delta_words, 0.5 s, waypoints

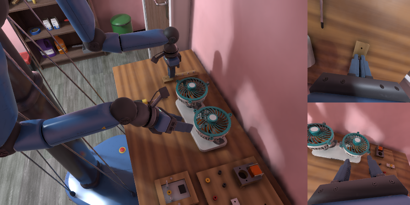R 50 584 389, 77 62 18, 48 -37 -80, 51. L 31 729 793, 0 100 0, -31 0 95, 7. Base. Camera 768, -6 76 64, 100 8 0

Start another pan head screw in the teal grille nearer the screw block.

R right 0 tipaway 0 L right 5 up 46 near 35 ccw 34 close 7 B500500500
